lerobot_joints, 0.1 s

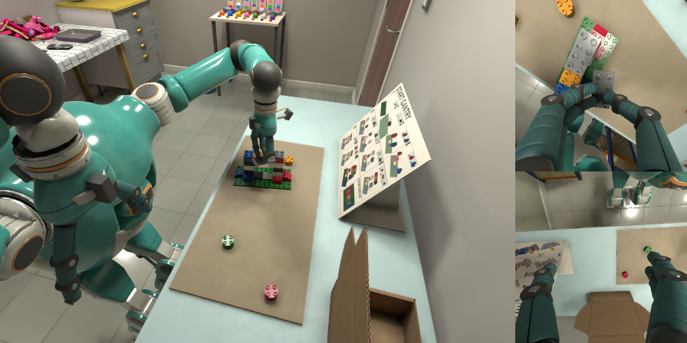R joints 13 131 64 112 -38 106 152, 311 -231 1117, 0 0 -100, 0 100 0, 126, tips 0 -75 146, 12 74 147, -12 74 147. L joints 119 83 -65 120 -70 99 15, 430 220 953, 0 1 -100, 61 -79 -1, 8, tips 0 12 144, 12 -13 146, -12 -13 146. Torso joints 353. Base. Camera 562 -395 1454, -17 72 -67, 97 25 2
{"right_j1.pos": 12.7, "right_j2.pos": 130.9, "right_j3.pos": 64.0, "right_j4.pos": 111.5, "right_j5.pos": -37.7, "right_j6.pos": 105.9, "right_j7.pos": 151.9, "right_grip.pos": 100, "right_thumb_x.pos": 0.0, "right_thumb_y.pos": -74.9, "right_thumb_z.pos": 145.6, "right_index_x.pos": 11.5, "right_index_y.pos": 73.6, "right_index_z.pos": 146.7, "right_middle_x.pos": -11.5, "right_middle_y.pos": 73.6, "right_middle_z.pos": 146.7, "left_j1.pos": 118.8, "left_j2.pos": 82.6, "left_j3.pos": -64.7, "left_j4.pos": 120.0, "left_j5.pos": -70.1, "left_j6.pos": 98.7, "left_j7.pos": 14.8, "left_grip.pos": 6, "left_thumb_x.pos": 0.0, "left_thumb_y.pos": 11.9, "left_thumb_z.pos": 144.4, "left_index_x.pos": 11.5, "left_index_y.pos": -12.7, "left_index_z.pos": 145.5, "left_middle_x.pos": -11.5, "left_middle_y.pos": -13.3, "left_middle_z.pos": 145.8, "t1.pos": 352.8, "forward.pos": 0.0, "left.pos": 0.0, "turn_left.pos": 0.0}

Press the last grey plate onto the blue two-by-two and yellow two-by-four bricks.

{"right_j1.pos": 12.7, "right_j2.pos": 130.9, "right_j3.pos": 64.0, "right_j4.pos": 111.5, "right_j5.pos": -37.7, "right_j6.pos": 106.0, "right_j7.pos": 151.9, "right_grip.pos": 100, "right_thumb_x.pos": 0.0, "right_thumb_y.pos": -74.9, "right_thumb_z.pos": 145.6, "right_index_x.pos": 11.5, "right_index_y.pos": 73.6, "right_index_z.pos": 146.8, "right_middle_x.pos": -11.5, "right_middle_y.pos": 73.6, "right_middle_z.pos": 146.8, "left_j1.pos": 115.8, "left_j2.pos": 90.1, "left_j3.pos": -60.9, "left_j4.pos": 124.8, "left_j5.pos": -67.5, "left_j6.pos": 99.5, "left_j7.pos": -6.2, "left_grip.pos": 0, "left_thumb_x.pos": 0.0, "left_thumb_y.pos": 2.4, "left_thumb_z.pos": 139.8, "left_index_x.pos": 11.5, "left_index_y.pos": -5.8, "left_index_z.pos": 142.7, "left_middle_x.pos": -11.5, "left_middle_y.pos": -6.9, "left_middle_z.pos": 143.4, "t1.pos": 352.6, "forward.pos": -0.1, "left.pos": 0.1, "turn_left.pos": 0.0}
